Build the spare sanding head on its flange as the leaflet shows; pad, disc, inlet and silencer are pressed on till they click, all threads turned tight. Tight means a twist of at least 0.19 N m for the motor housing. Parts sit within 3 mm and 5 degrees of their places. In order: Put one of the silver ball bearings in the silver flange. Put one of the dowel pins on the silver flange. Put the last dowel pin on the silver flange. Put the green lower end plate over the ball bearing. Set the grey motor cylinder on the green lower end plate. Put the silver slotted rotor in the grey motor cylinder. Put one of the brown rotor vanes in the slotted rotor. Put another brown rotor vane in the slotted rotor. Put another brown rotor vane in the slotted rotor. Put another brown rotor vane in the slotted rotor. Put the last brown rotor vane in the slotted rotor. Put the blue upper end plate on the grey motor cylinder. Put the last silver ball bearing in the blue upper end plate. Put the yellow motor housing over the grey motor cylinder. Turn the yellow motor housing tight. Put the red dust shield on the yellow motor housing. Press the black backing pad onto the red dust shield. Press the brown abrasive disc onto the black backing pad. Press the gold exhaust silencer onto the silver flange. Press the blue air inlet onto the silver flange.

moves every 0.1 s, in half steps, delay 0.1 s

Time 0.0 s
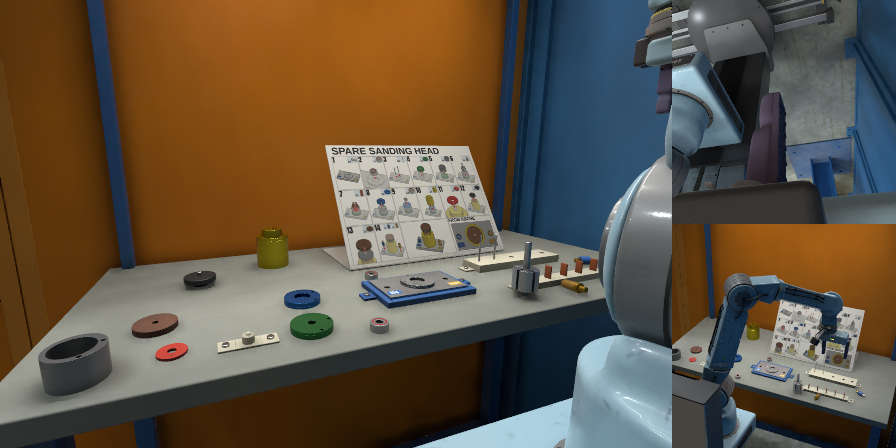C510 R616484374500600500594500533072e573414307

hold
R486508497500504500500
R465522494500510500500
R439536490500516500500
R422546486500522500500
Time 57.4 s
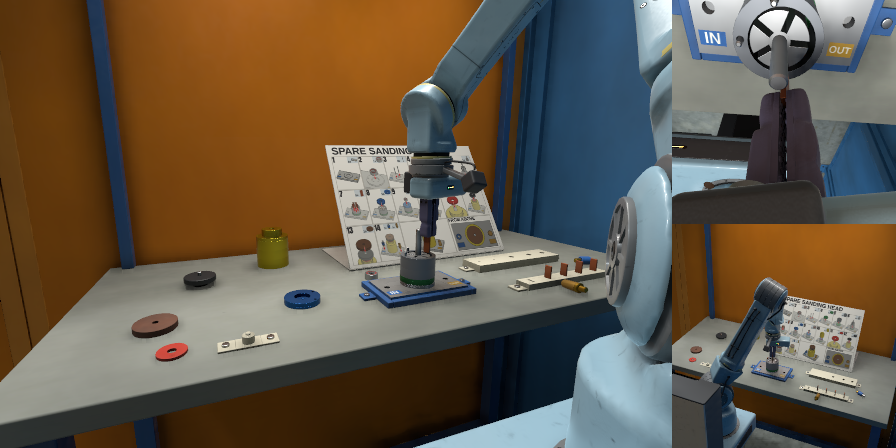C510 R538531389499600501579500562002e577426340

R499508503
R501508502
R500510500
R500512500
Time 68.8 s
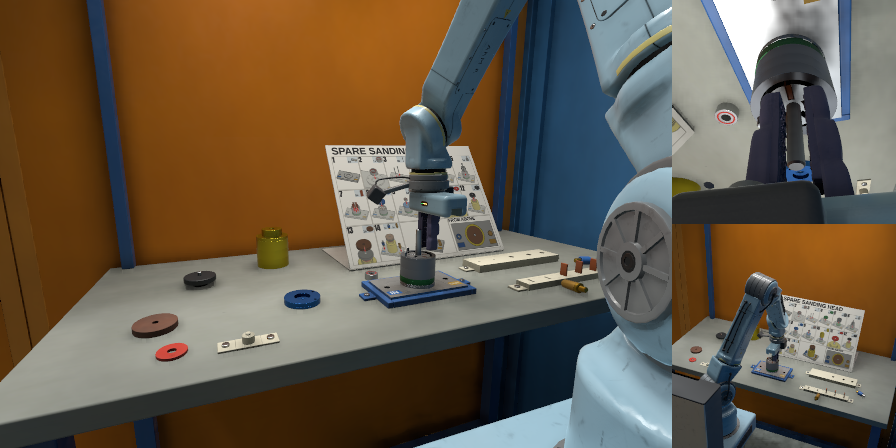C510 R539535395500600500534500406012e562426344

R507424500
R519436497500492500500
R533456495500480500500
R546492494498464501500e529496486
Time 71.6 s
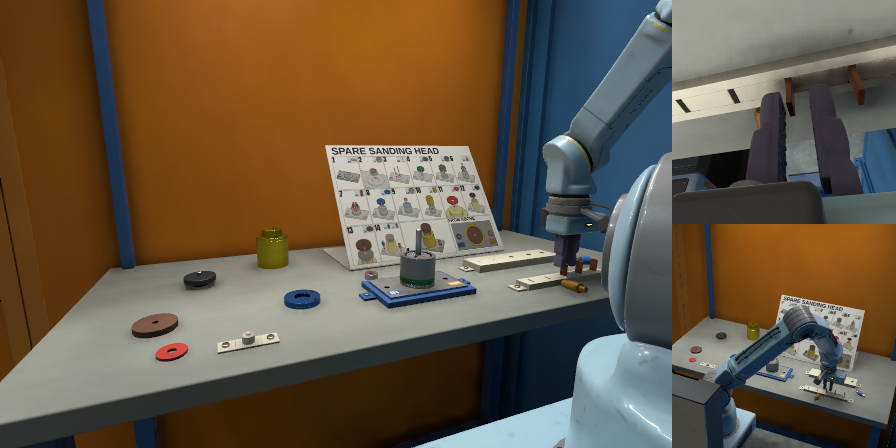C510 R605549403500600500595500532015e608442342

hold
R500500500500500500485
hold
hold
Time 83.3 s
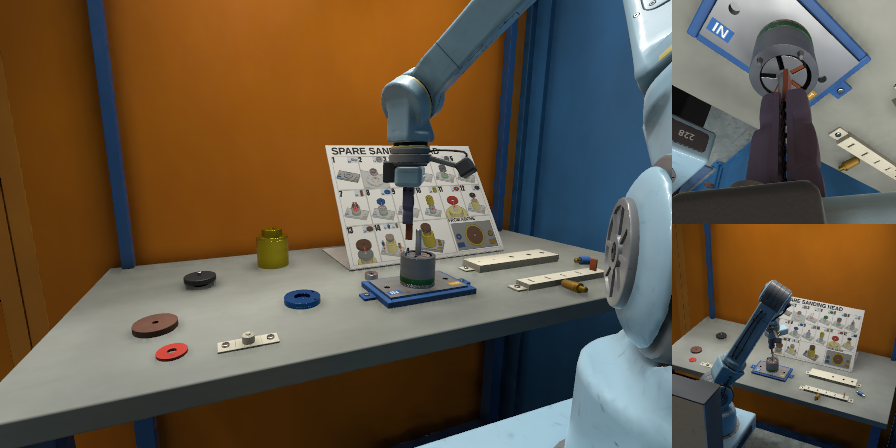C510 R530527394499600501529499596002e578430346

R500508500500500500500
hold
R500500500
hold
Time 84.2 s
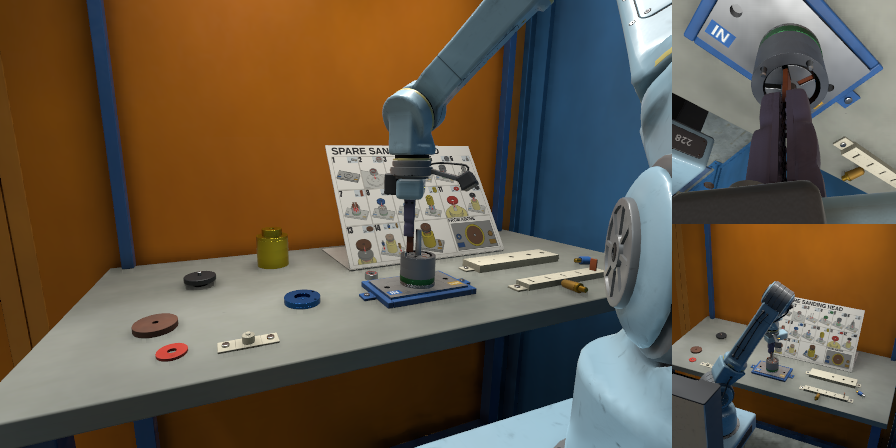C510 R531531393498600500527501596002e579432348

R500510500
R500510500
R500510500
R500510500
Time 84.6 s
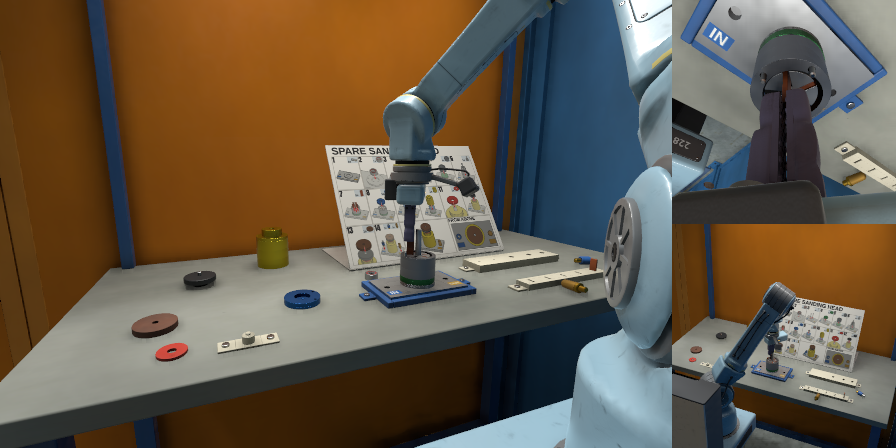C510 R531534393498600499527501596002e579433349

R500510500
R500510500
R500508500
R500508500
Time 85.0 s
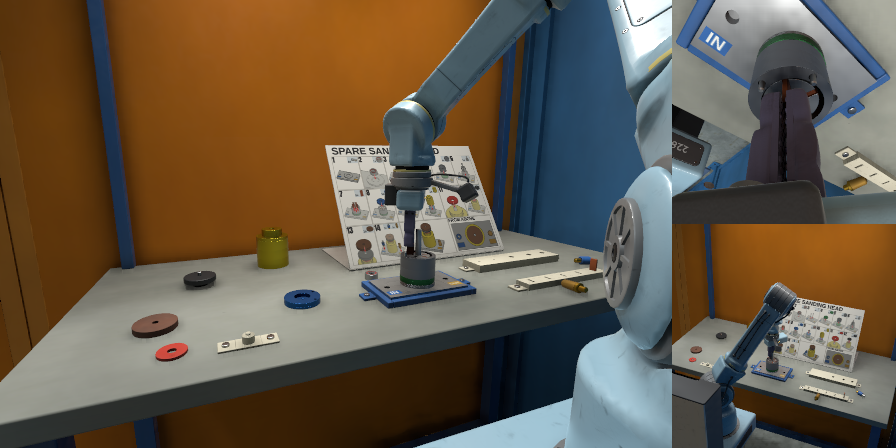C510 R531536393498600499527501596002e578433350

R500506500497500499510
R500504500497500499506
R500500500500500500500
R500500500
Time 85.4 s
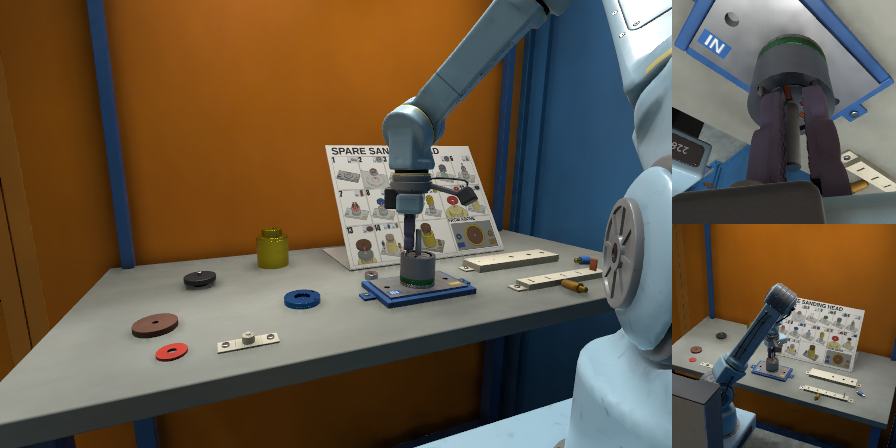C510 R531537393499600498527502596012e578434352

hold
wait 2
R500498500
R499494498
R499474498
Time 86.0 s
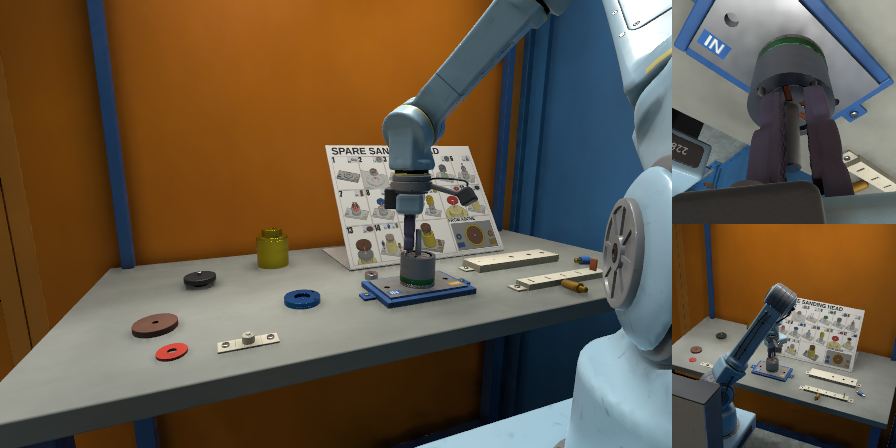C510 R531537393499600498527502596012e578434351

R502450499
R504432500
R507424500
R521430503500504500500e511476455
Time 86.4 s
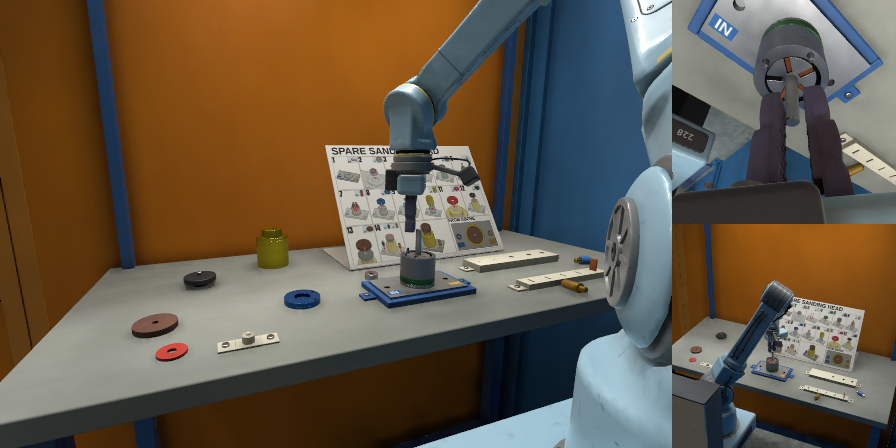C510 R531527393499600499527502596012e578430345

R541442504500508500500
R565476508500518500500
R580510510500528500500
R589532512500528500500
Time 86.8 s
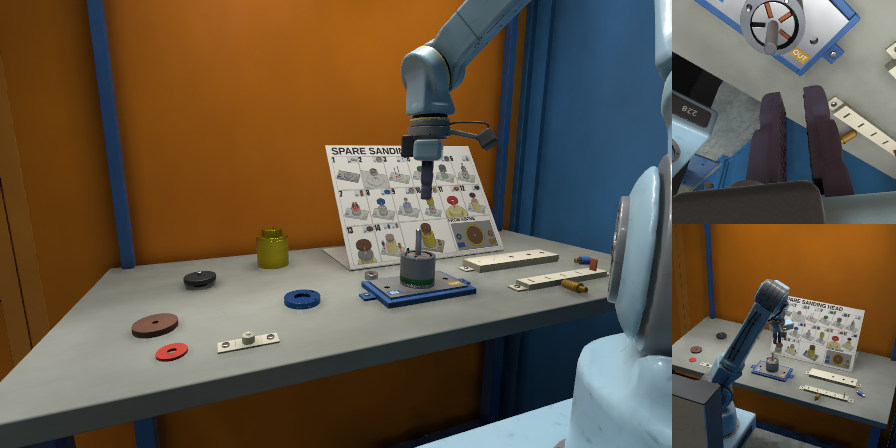C510 R540516394499600499534501594012e581425335

R591538512500526500500
R592538514500528500500
R595538515501530497503e542518506
R595534515501530497500
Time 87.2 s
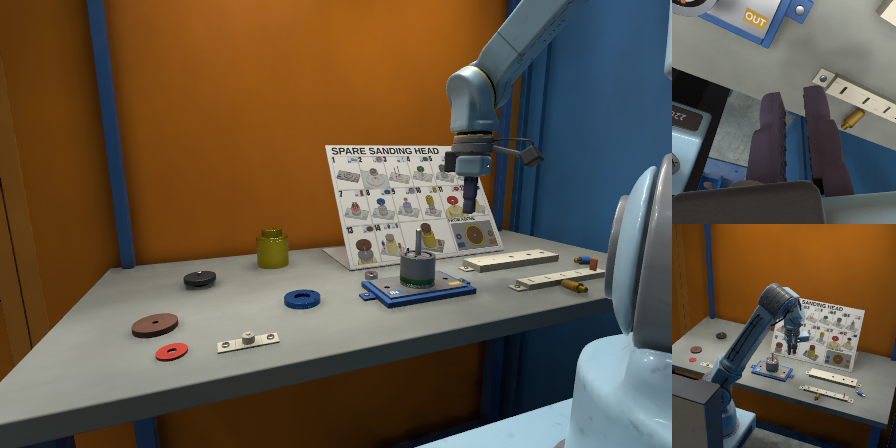C510 R560523397498600499554502584012e589427335

R594530516500532500500
R595530515500534500500
R595530515502532499500
R595528515501528497500
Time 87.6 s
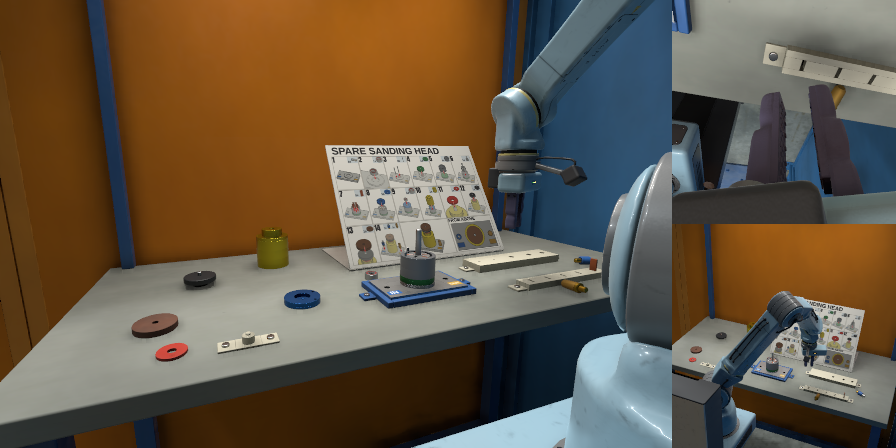C510 R581530401499600500573501568015e598432336

R594528513501526497500
R596530512502524499500e545532504
R597530511500524500500e548536505
R594530508499524498500e540534507
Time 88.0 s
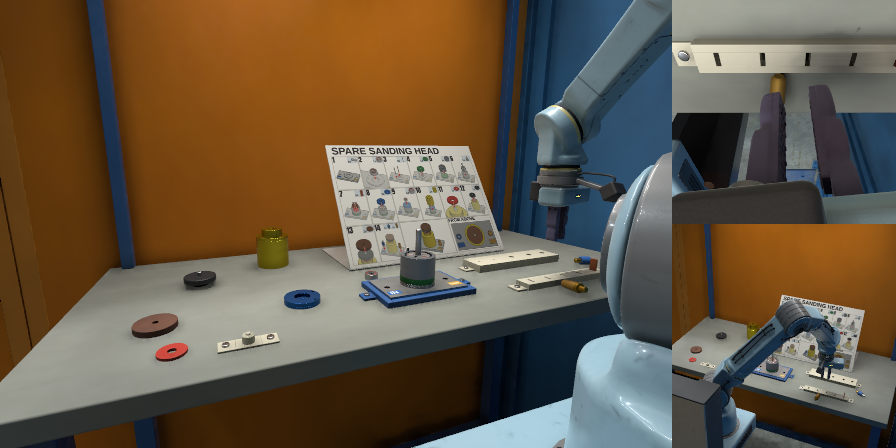C510 R603537404500600501585500552015e607438337

R588528510501524497500
R569522508502518499500
R547516506500512500500
R521506503
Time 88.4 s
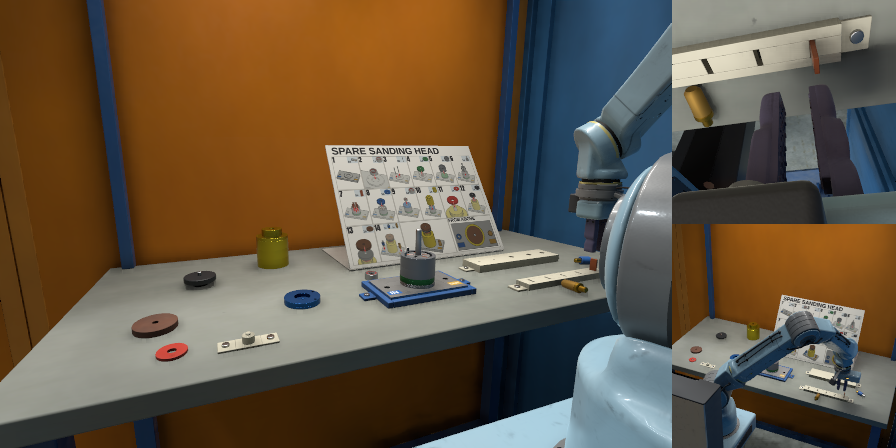C510 R622543406500600500593500537015e615445339

R507502500
hold
hold
R498510508500502500500
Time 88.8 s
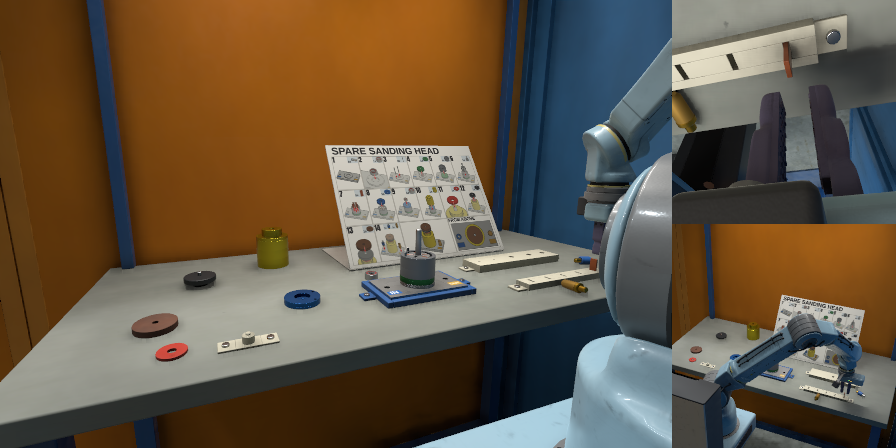C510 R625544406500600500594500534015e616446339

R497520514502504499500
R498522511
R498518504
R501512502
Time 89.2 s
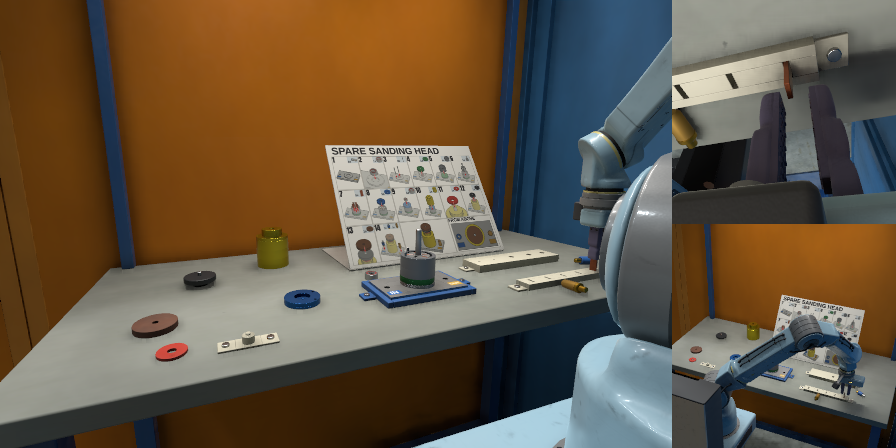C510 R624547408501600501594499533015e616448342

R504506502
hold
hold
R500498500500500500485
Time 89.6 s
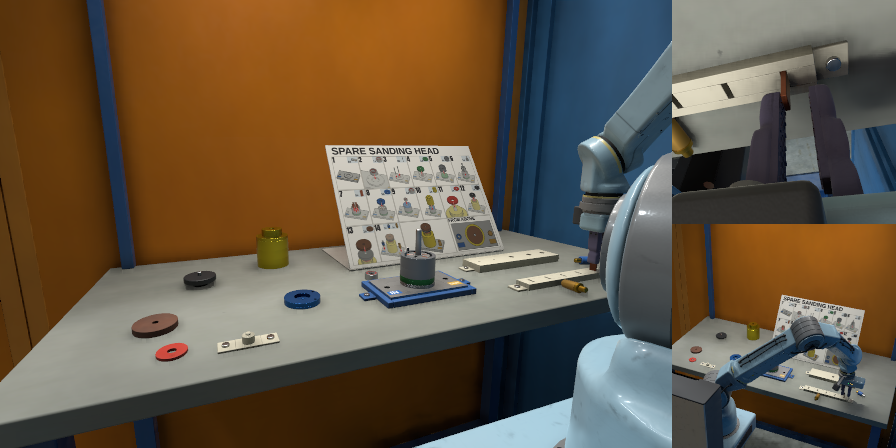C510 R625549408501600501594499533015e617449342

hold
hold
hold
hold
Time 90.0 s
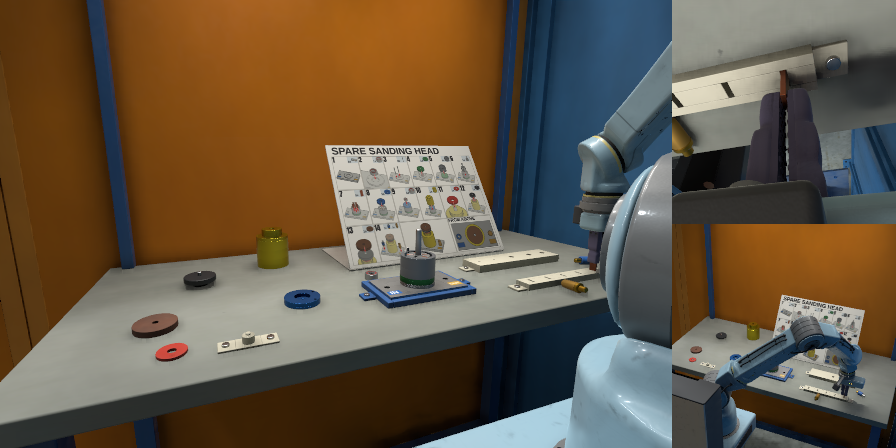C510 R625549408501600501594499533003e617449342

hold
hold
hold
R498476501
R496450500
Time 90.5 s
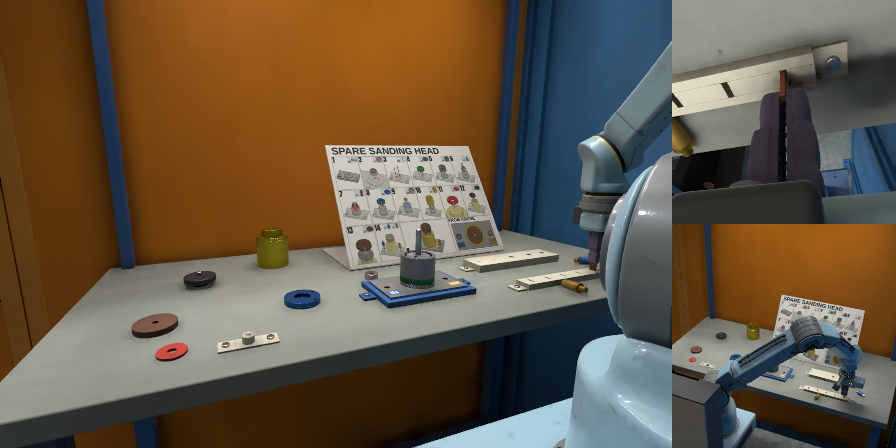C510 R625549408501600501594499533002e617449342

R481434493500502500500
R465436487498506501500e473460472
R438456478498516501500e465458475
R418482472500526500500
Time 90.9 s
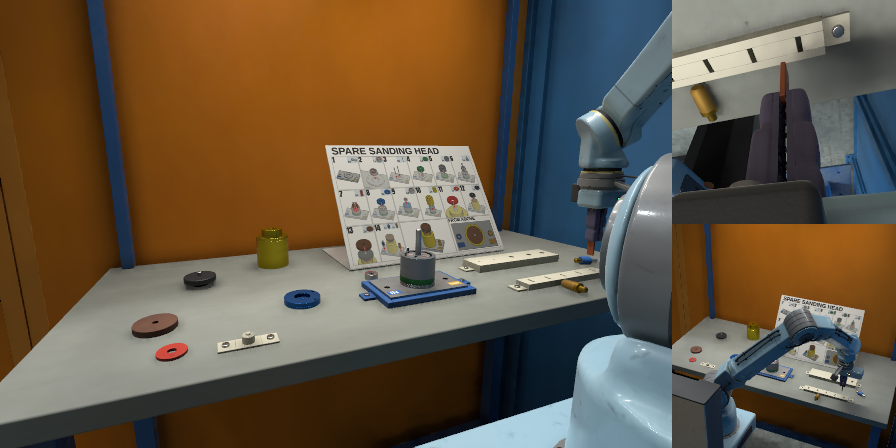C510 R620536407501600501595499531002e612442338

R408494469500528500500
R408498464501526502500
R409494459501526502500
R409486454500526500500
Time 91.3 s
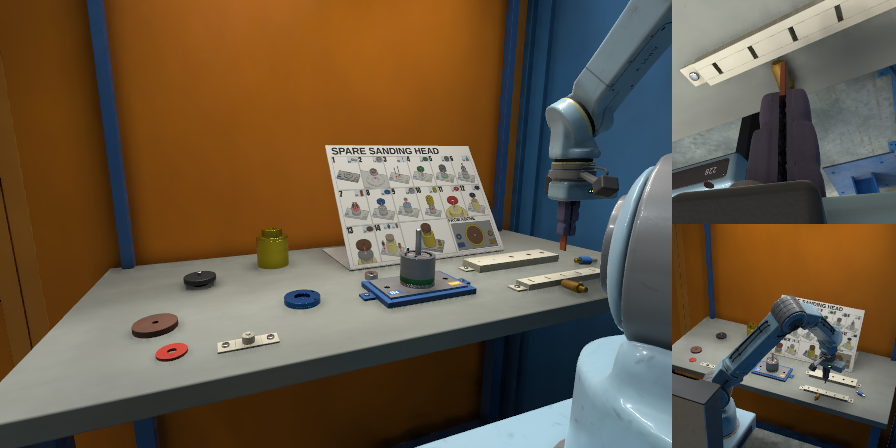C510 R601533400501600501599499511002e600432334

R415476453498524501500
R418470451498524501500e446462461
R420466450500524500500
R420466447501524502500
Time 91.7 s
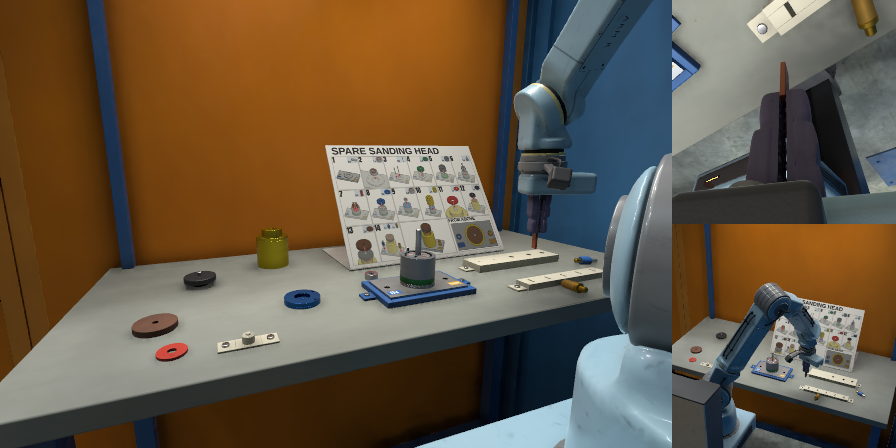C510 R582529389501600501600499491002e587423328

R416466454499524503500
R413470466498524501500
R406478484500526500500
R401486502500528500500
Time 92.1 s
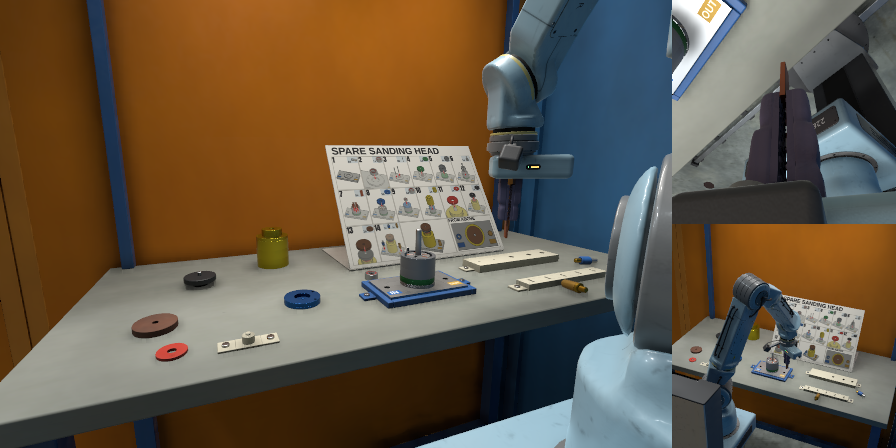C510 R563522379501600501596500473002e572416318

R405498523498526501500
R410510537499524503500
R419526540501524502500
R431538537501522502500e491528575
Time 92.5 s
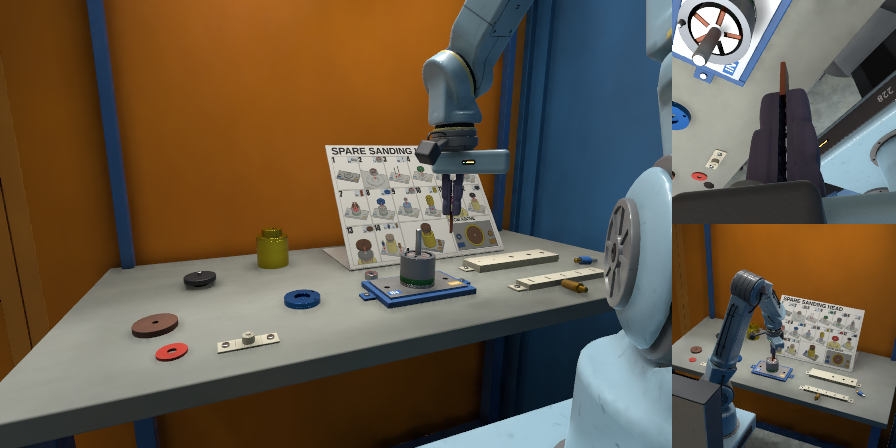C510 R542521383501600500588500453002e566418325

R454544525500514500500e495526563
R482540512
R496522500
hold
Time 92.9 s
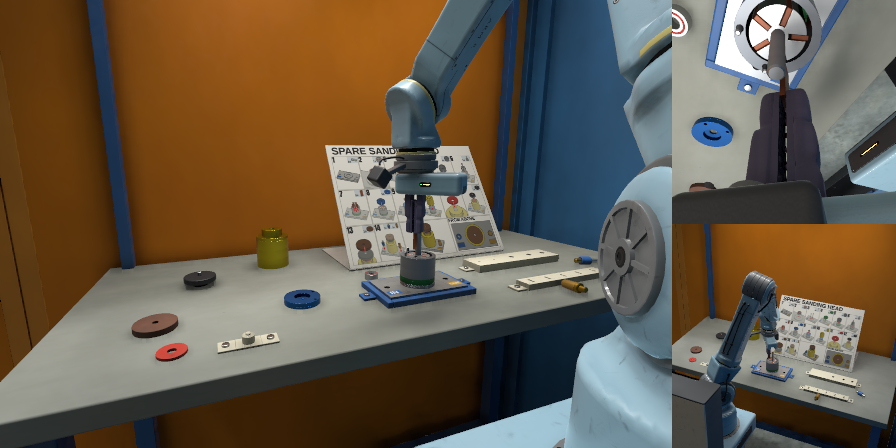C510 R532530388501600500583500444002e564423338

R500500500
hold
hold
R502502503
R503506505
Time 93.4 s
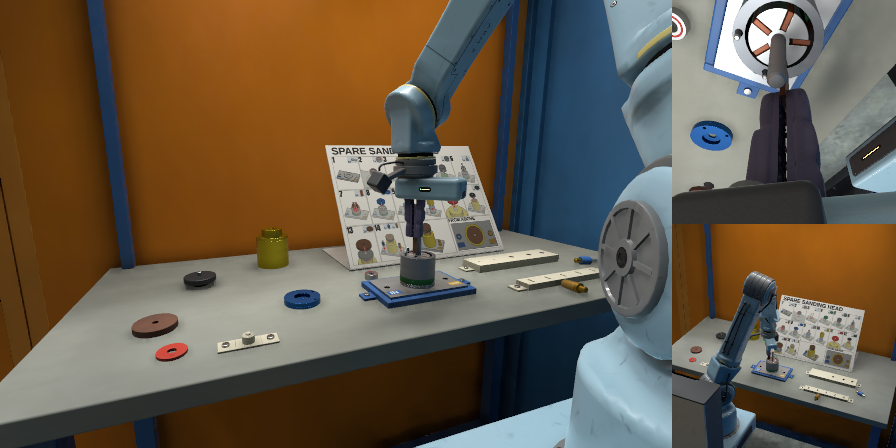C510 R532531388501600501583500444002e564423339

R502510503499502503500
R501510502
R500510500500500500500
R500512500
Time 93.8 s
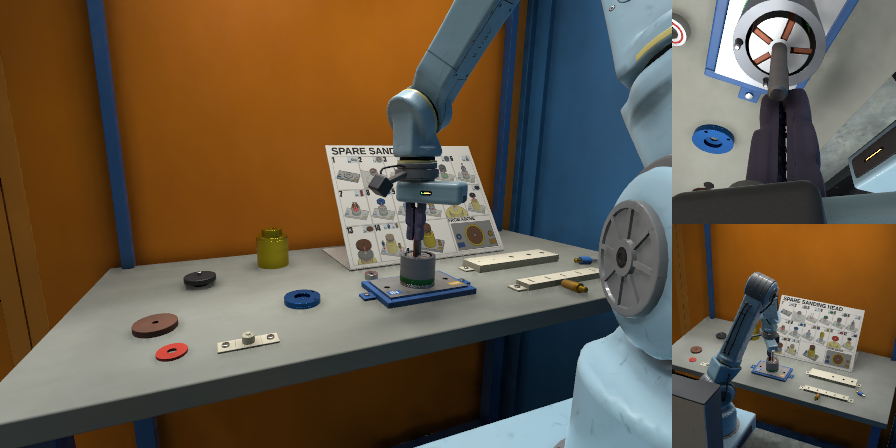C510 R532532389500600500582501443002e565424340

R500512500
R500510500
R500510500
R500510500
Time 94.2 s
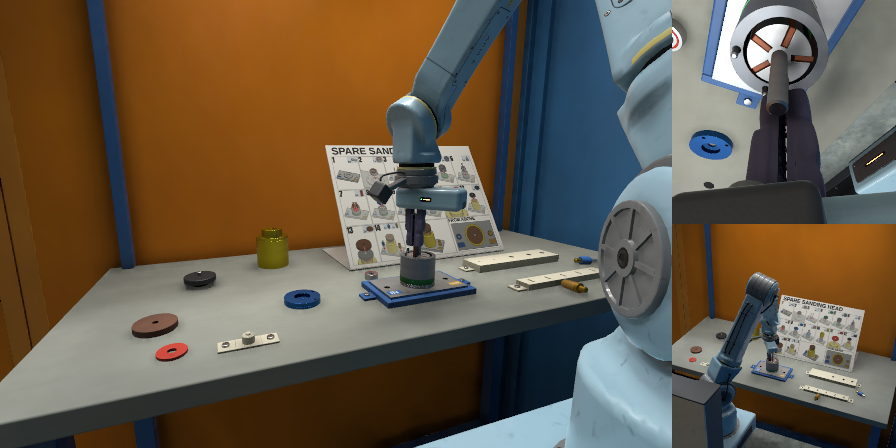C510 R532535389500600500583500444002e565425342

R500510500
R500510500
R500510500
R500510500
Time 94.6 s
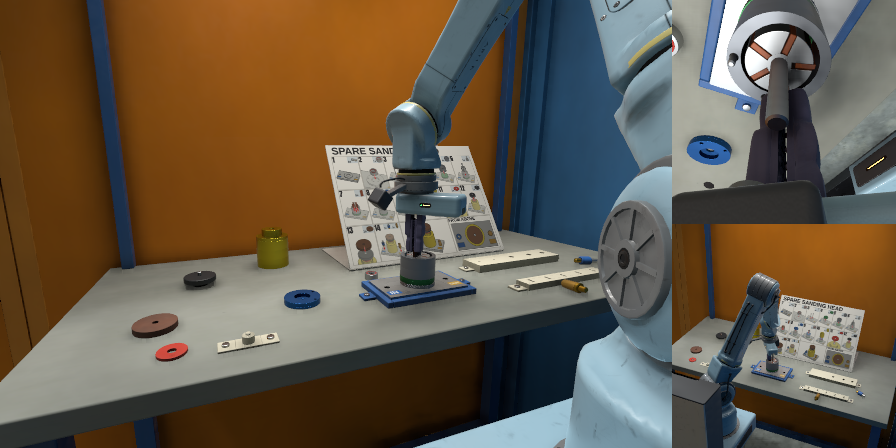C510 R532537389500600500583500444002e564426343

R500510500
R500508500500500500510
R500504500500500500506
hold
